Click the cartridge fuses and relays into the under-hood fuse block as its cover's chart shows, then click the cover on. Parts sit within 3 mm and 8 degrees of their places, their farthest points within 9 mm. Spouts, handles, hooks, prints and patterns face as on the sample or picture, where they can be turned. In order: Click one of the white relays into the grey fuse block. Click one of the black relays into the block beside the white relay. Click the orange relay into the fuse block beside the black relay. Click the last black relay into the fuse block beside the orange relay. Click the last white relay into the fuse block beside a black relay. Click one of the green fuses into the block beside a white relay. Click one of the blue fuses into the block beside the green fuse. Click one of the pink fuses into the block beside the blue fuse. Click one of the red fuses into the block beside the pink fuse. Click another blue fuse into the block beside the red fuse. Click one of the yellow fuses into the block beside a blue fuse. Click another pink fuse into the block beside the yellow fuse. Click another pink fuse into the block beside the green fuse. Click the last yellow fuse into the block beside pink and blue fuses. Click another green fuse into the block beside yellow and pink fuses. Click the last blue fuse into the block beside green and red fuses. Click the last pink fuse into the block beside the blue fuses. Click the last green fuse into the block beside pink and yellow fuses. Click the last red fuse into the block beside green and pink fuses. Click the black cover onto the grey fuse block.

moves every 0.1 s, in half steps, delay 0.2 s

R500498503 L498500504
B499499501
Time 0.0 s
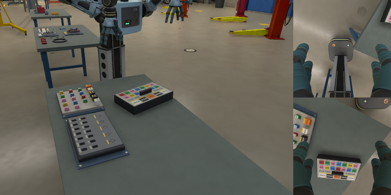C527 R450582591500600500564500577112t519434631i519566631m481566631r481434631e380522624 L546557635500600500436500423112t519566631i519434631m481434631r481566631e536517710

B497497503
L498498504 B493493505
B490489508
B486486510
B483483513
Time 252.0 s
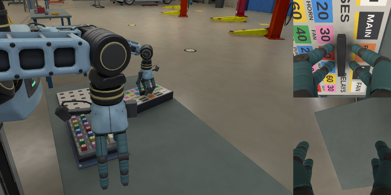C527 R483582341500600500477500597112t519434631i519566631m481566631r481434631e416523304 L502638537500600500566500425028t518522631i519478631m481478631r481522631e428563531

L497500500
hold
Lt500496500i500505500m500504500r500495500
hold
Lt500496500i500505500m500504500r500495500
Lt500496500i500505500m500504500r500495500
Lt500496500i500505500m500504500r500495500
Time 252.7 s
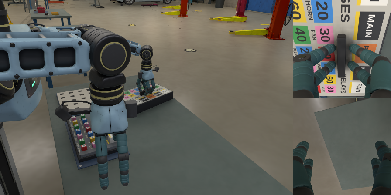C527 R483582341500600500477500597112t519434631i519566631m481566631r481434631e416523304 L502639537500600500566500425020t518518631i519482631m481481631r481517631e428563532

Lt500496500i500505500m500504500r500495500
Lt500496500i500502500m500504500r500495500
Lt500496500i500499500m500504500r500497500
Lt500496500m500499500r500500499
Lt500492497i500515494m500513495r500486494
Lt500477486i500539475m500537476r500463475
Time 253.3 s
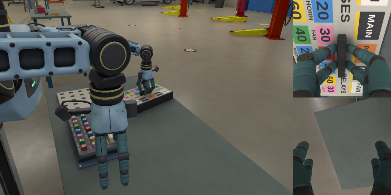C527 R483582341500600500477500597112t519434631i519566631m481566631r481434631e416523304 L502638537500600500566500425012t518513631i519484632m481485631r481513632e428563532

Lt500465473i500551451m500550452r500451452
L497488500t500463469i500551444m500550445r500450444
L497468500t500464470
L497440500
L497414500t500465471r500452445
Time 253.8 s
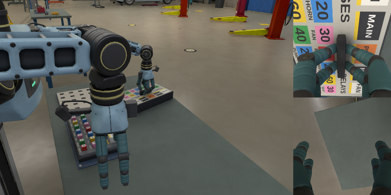C527 R484582341500600500477500597112t519434631i519566631m481566631r481434631e416523304 L502637537500600500566500425006t518510629i519487631m481487630r481510630e427562532

L490398488500490500500
L476398463500478500500e475452520
L460416437500466500500e466456525
L444444414500460500500e462464526
L431468399498456501500
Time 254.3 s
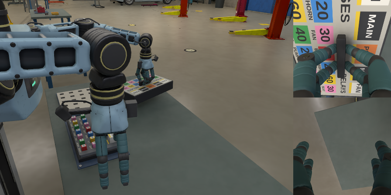C527 R484582341500600500477500597112t519434631i519566631m481566631r481434631e416523304 L499620533501600501573500432006t518510629i519487631m481487630r481510630e423554536

L426486392498454501500
L424494389498454501500
L424498389498454501500
L425498391498454501500
L425498391498454501500
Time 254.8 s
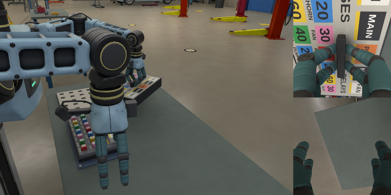C527 R483582341500600500477500597112t519434631i519566631m481566631r481434631e416523304 L487616514501600501589500454006t518510629i519487631m481487630r481510630e416551540

L425498391498456501500
L425498391498456501500
L425498391498454501500e518488488
L425498391498454501500
L424498392498454501500t501465472i500550443m500550444
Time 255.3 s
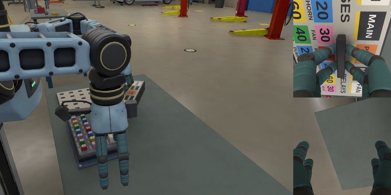C527 R483582341500600500477500597112t519434631i519566631m481566631r481434631e416523304 L472616490501600501599499487006t518510629i519487631m481487630r481510630e415550540

L425498394498456501500
L425500394498456501500
L426502395498454501500
L428508401498454501500
L436518410498454501500
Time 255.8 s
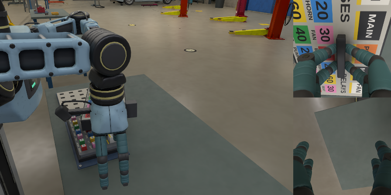C527 R483582341500600500477500597112t519434631i519566631m481566631r481434631e416524304 L457616468501600501598499519006t519510629i519487631m481487630r481510630e423548535

L449532430497462503500
L468548457497472503500
L482554481498484501500
L492550493t499466473
L494536499
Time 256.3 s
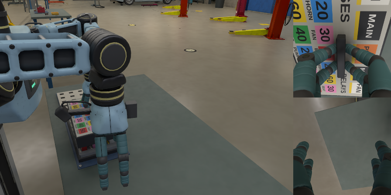C527 R484582340500600500477500597112t519434631i519566631m481566631r481434631e416524304 L449623455500600501591500542006t519510629i519487631m481487630r481510630e432551527

hold
L497508500
hold
hold
hold
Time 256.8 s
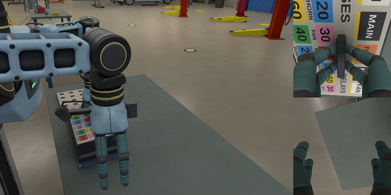C527 R484582340500600500477500597112t519434631i519566631m481566631r481434631e416524304 L449628455500600501590500543006t518510629i519488631m481487630r481510630e433553527

L497500503495498504500
L497502503494498505500
L497504503494498505500
L498508501
L498510501
L498512501
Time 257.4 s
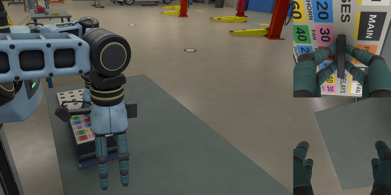C527 R484582341500600500477500597112t519434631i519566631m481566631r481434631e416524304 L448629455497600498590503543006t518510629i519488631m481487630r481510630e432554528

L498516501
L498518501
L497522503
L497524503e506506495
L497522500
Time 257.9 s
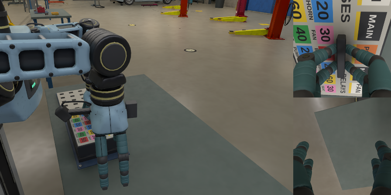C527 R484582340500600500477500597112t519434631i519566631m481566631r481434631e416524304 L449632455497600497590504544006t518510629i519488631m481487630r481510630e433556527

L497528500
L498528501t501465471i500550445m500550446
hold
L498516501
L498504501
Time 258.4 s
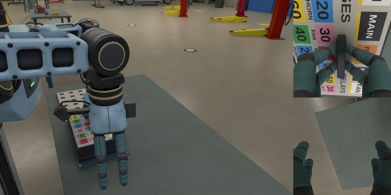C527 R483582341500600500477500597112t519434631i519566631m481566631r481434631e416524304 L449633455498600497590503544006t518510629i519488630m481487630r481510630e433556527

L497498500
L497494500
hold
hold
hold
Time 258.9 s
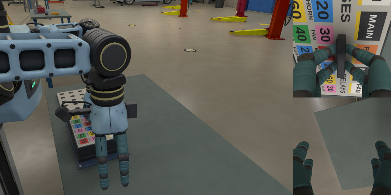C527 R484582341500600500477500597112t519434631i519566631m481566631r481434631e416524304 L449633455497600497590504544006t519510629i519488630m481487630r481510630e433556527

L497496500t500471480i500544462m500544463r500457462
Lt500489495i500518491m500518491r500482491
Lt500501500i500499500m500499500r500501500
Lt500503500i500497500m500497500r500503500
Lt500504500i500495500m500495500r500504500
Lt500518501i500483500m500484500r500519500
Lt500520501m500484500r500521499
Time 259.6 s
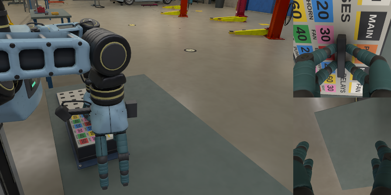C527 R483582341500600500477500597112t519434631i519566631m481566631r481434631e416524304 L449633455497600497590504544012t519513629i519485631m481484631r481513631e433556527

Lt500513501i500488500m500488500r500515500
Lt500504501m500495500r500506500
Li500499500m500499500
L498496501
L498482501
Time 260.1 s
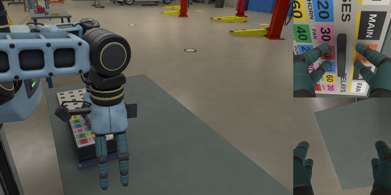C527 R484582340500600500477500597112t519434631i519566631m481566631r481434631e416524304 L449633455497600497590504544045t519530631i519469631m481469631r481531631e433556527

L498460501
L498434501
L497412503
L497396503
L497390503
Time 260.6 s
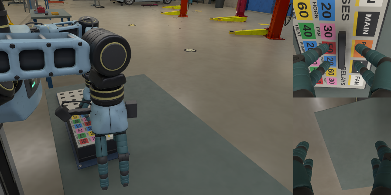C527 R484582340500600500477500597112t519434631i519566631m481566631r481434631e416524304 L449624455497600497590503544045t519530631i519469631m481469631r481531631e431552528

L497394503e486446501
L497404500e489452499
L497416500
L497432500
L497456503
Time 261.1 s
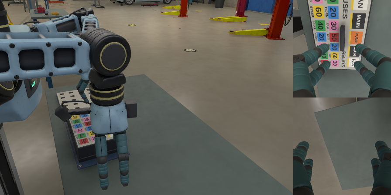C527 R483582340500600500477500597112t519434631i519566631m481566631r481434631e416524304 L449603455498600497590503544044t519530631i519469631m481469631r481531631e428542529

hold
hold
L498496501
hold
hold
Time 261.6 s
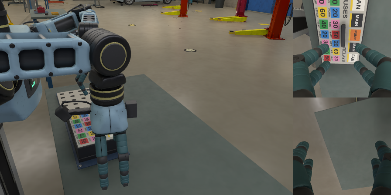C527 R484582341500600500477500597112t519434631i519566631m481566631r481434631e416524304 L449598455497600497590504544044t519530631i519469631m481469631r481531631e428540529

hold
hold
hold
hold
hold
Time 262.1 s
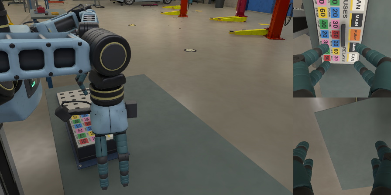C527 R483582340500600500477500597112t519434631i519566631m481566631r481434631e416524304 L449598455497600497590504544044t519530631i519469631m481469631r481531631e428540529

hold
hold
hold
hold
hold
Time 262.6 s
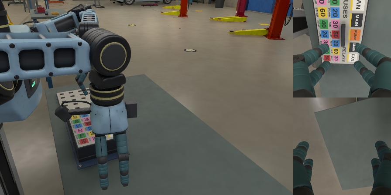C527 R484582340500600500477500597112t519434631i519566631m481566631r481434631e416524304 L449598455497600497590504544044t519530631i519469631m481469631r481531631e428540529

done
